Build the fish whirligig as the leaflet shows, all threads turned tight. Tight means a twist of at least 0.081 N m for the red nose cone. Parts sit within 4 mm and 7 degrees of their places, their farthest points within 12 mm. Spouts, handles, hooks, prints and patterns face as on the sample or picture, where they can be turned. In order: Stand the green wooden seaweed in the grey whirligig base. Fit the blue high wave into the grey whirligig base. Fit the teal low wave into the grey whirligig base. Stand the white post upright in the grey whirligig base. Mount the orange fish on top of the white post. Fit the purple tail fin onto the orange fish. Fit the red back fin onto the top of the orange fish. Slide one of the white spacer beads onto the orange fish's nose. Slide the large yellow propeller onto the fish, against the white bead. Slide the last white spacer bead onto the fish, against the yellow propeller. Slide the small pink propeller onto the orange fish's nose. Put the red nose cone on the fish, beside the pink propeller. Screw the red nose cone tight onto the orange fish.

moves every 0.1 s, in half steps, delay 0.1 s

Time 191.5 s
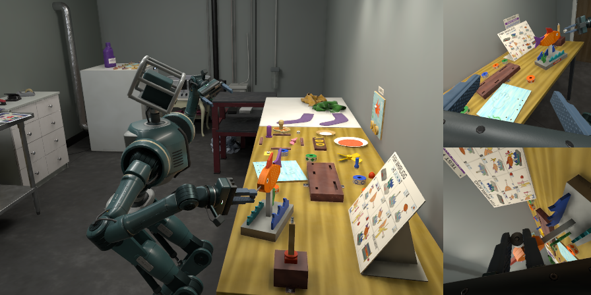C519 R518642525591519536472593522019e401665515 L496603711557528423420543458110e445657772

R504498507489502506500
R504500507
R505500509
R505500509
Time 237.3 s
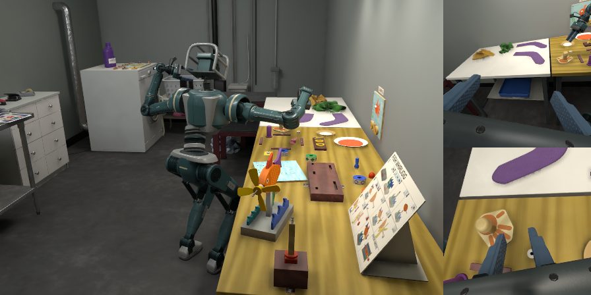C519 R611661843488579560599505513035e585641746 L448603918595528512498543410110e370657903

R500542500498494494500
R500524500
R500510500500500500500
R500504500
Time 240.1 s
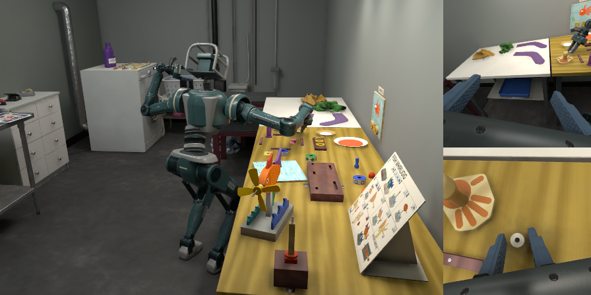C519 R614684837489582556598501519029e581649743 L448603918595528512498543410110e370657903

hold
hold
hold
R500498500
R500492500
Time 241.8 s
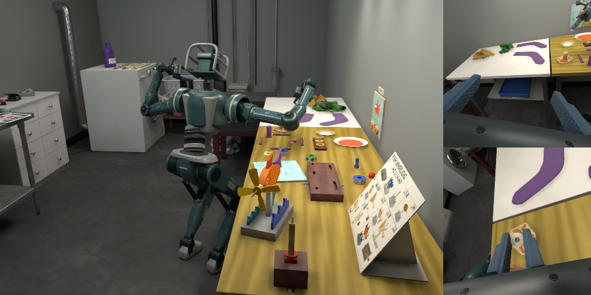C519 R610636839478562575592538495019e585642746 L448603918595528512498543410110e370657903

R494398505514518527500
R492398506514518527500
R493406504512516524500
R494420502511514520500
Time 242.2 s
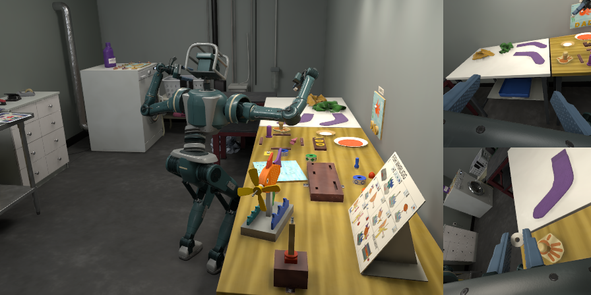C519 R608613840478549584581557488019e586635747 L448603918595528512498543410110e370657903

R497440503508512516500
R498458501507508512500
R498476501504504507500
hold
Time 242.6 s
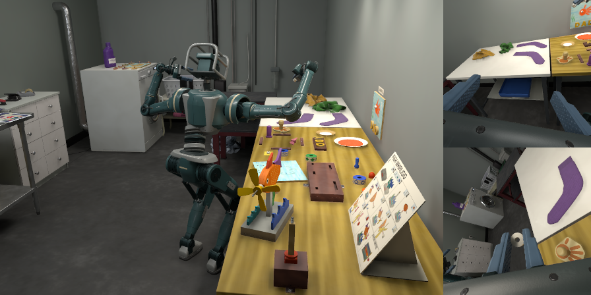C519 R608601841479542588573566486019e586630748 L448603918595528512498543410110e370657903

hold
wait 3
R500502500
hold
hold
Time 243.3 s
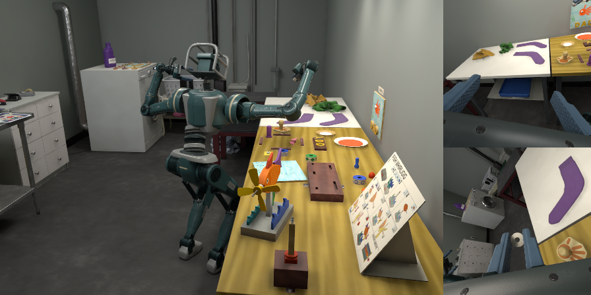C519 R607601841479542588573567486019e586629748 L448603918595528512498543410110e370657903

hold
B499499499
B497496495
R502500499 B493492489
B489487483
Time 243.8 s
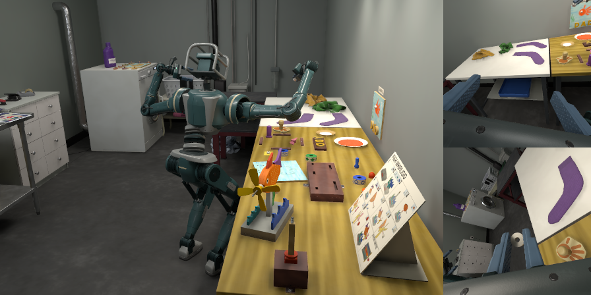C519 R608601839480542589573567485019e586629746 L449603917595528511498543410110e370657903

B485483478
B482480473
B479477469
B476474465
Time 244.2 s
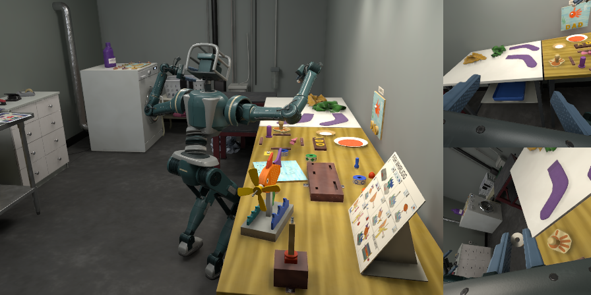C519 R610601824484542590572567481019e582629730 L456603911596528506493543410110e378657900

B473471461
B471469457
B470467455
B468465453
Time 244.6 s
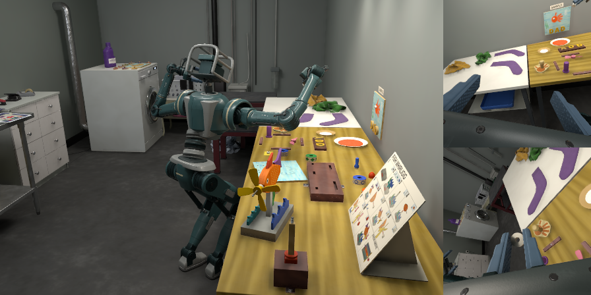C519 R612601787496542591569567472019e573629700 L470603893596528493481543412110e390657893

B467465452
B466464451
B467464451
B468465453
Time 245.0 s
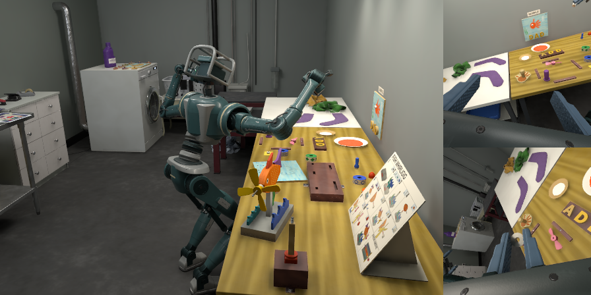C519 R609601745510542590564567462019e557629665 L484603871594528479468543416110e405657883

B469466454
B470468456
B472470458
B474472462
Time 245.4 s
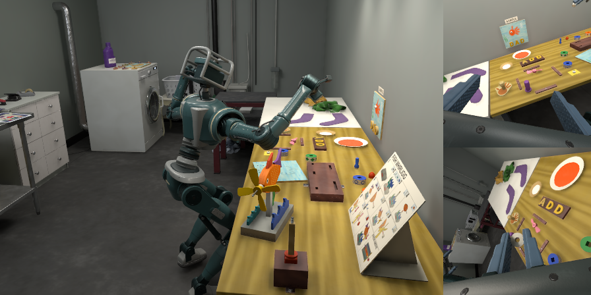C519 R600601705523542588558567454019e537629633 L494603848590528466456543421110e418657871

B476474465
B479477470
B483481474
B487485480
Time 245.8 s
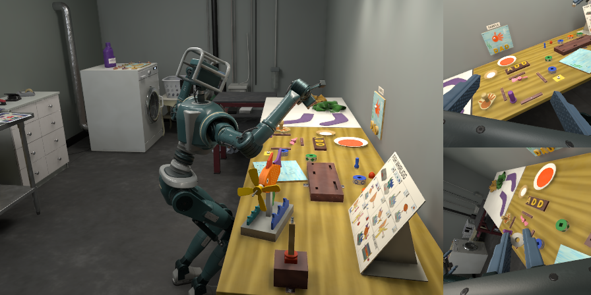C519 R589601676532542585553567448019e519629611 L499602829586528457448543426110e426657861

B490489485
B494493490
hold
B500498498
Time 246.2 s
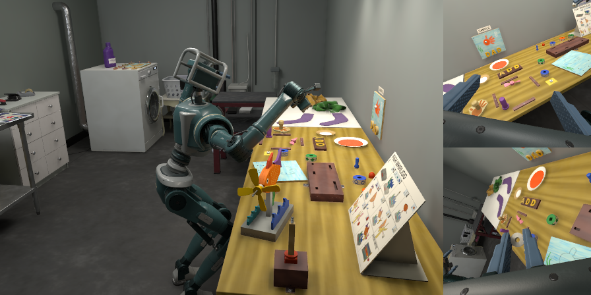C519 R583601663536542583550567445019e510629602 L501602821583528452445543429110e430657856

B500496496
B499492492
B499488488
B499484484
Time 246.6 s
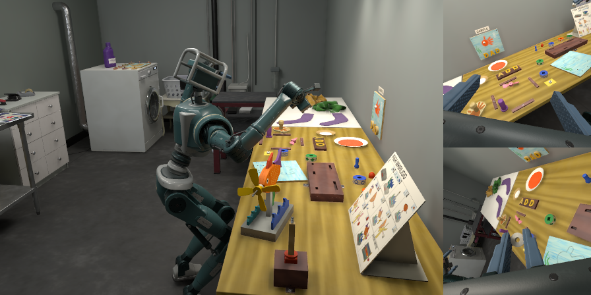C519 R582601660537542583549567444019e508629600 L503603819583528451444543430110e432657855

B499481481
B498478478
B498476475
B498473472
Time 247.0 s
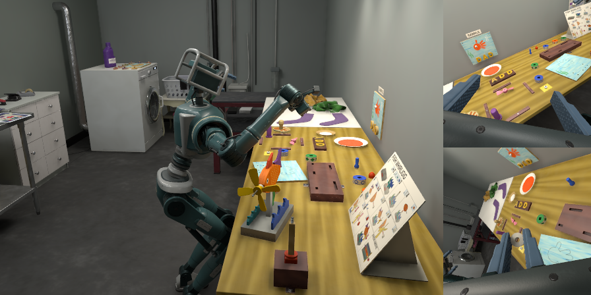C519 R580601645542542581546567441019e502629589 L510603808580528447440543433110e441657848

B498471469
B498469467
B497467466
B497465464
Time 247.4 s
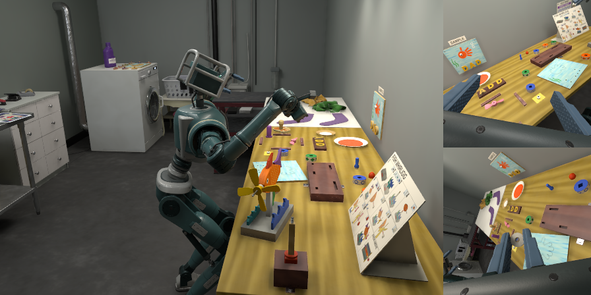C519 R574601622549542576540567437019e492629573 L519603790574528439434543439110e454657837

B497463462
B497462461
B497462461
B497463461
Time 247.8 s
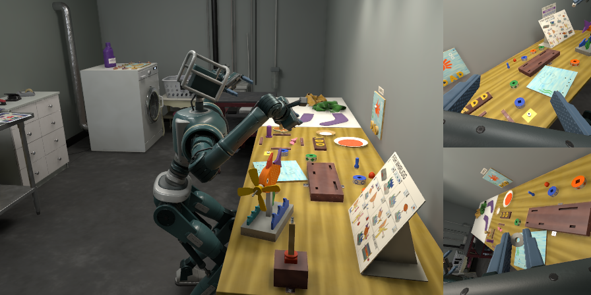C519 R563601593558542570533567433019e476629554 L528603767567528431427543447110e469657821

B497462461
B497462461
B497463462
B497465463
